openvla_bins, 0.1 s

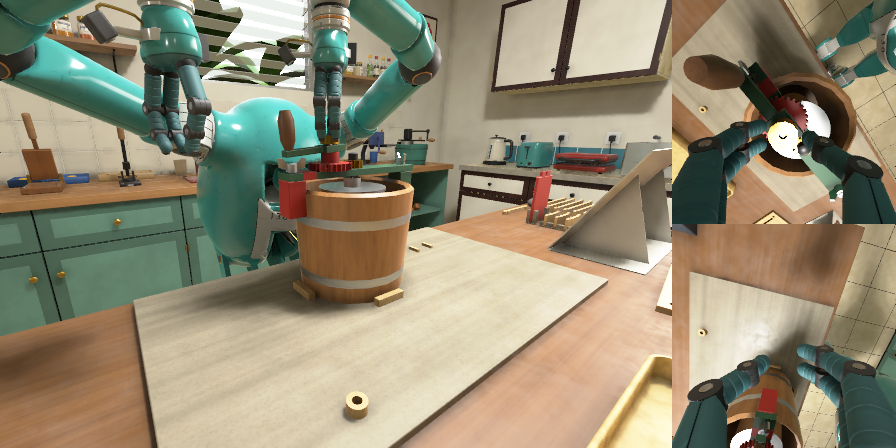R -200 -107 409, -2 96 28, -78 -19 60, 29, tips 0 -24 145, 12 22 146, -12 22 146. L -10 -159 535, -1 96 27, 8 -27 96, 38, tips 0 28 146, 12 -26 147, -12 -27 147. Base. Camera 296, 0 -96 -28

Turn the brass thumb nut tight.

128 128 128 128 128 128 60 128 128 128 128 128 128 128 128 128 128 128 128 129 87 116 79 128 128 128 128 128 128 128 128 128 128 128 128
